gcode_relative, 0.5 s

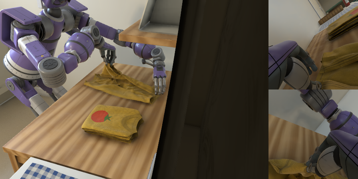R 379 67 122, 3 7 -100, 32 94 8, 0, tips 16 41 125, 22 49 125, 8 50 125, -13 47 122. L 681 36 26, 16 -37 -91, -37 84 -41, 24, tips 15 -27 125, 21 -66 125, 4 -66 125, -13 -67 121. Base. Camera 940 -932 592, -32 81 -49, 92 39 3

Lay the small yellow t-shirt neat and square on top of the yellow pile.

T1 G91 G1 X-2.8 Y-10.3 Z-6.7 A-0.5 B0.3 C-2.2 S0.1
T2 G91 G1 X0.0 Y0.0 Z0.0 A0.0 B0.0 C0.0 S25.7
